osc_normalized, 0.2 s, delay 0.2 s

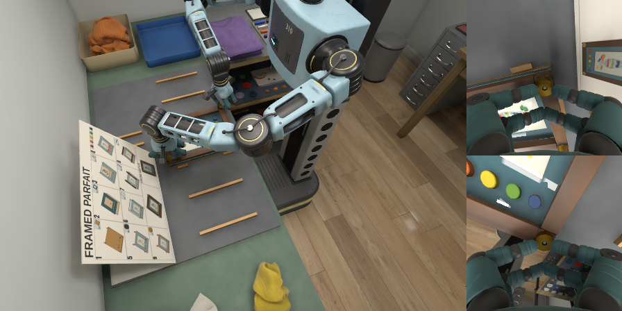R 290 -98 832, -8 -4 -100, 43 -90 0, 15, tips 19 -15 107, 19 16 107, -19 5 107, -19 -5 107. L 558 75 832, -2 -9 -100, 97 -25 0, 15, tips 19 16 107, 19 -15 107, -19 -5 107, -19 5 107. Base. Camera 510 643 1636, -18 -51 -84, -94 34 -1

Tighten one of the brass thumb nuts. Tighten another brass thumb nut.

[0.012, 0.039, 0.000, 0.001, 0.002, -0.485, 0.99, 0.000, 0.000, 0.000, 0.000, 0.000, 0.000, 0.000, 0.000, 0.000, 0.000, 0.000, 0.000, -0.001, 0.003, 0.000, 0.002, -0.003, -0.033, 1.00, 0.000, 0.000, 0.000, 0.000, 0.000, 0.000, 0.000, 0.000, 0.000, 0.000, 0.000, 0.000, 0.000, 0.000, 0.000]
